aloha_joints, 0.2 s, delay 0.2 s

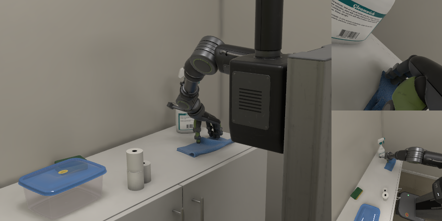R joints 104 -14 -36 74 -1 -38 97, 519 -361 18, 0 -4 -100, -7 -100 4, 66, tips 16 9 113, 25 91 112, 7 91 115, -11 91 112, -28 88 95. Torso joints 778. Camera -538 1004 607, 65 -71 -27, -74 -67 -3
[1.814, -0.250, -0.629, 1.294, -0.021, -0.668, 1.699, 0.79, 0.016, 0.009, 0.113, 0.025, 0.091, 0.112, 0.007, 0.091, 0.115, -0.011, 0.091, 0.112, -0.028, 0.088, 0.095, 0.778]

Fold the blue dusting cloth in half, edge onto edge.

[1.820, -0.208, -0.612, 1.284, -0.015, -0.655, 1.664, 0.99, 0.017, -0.008, 0.112, 0.025, 0.101, 0.110, 0.007, 0.102, 0.115, -0.012, 0.102, 0.110, -0.030, 0.097, 0.091, 0.778]
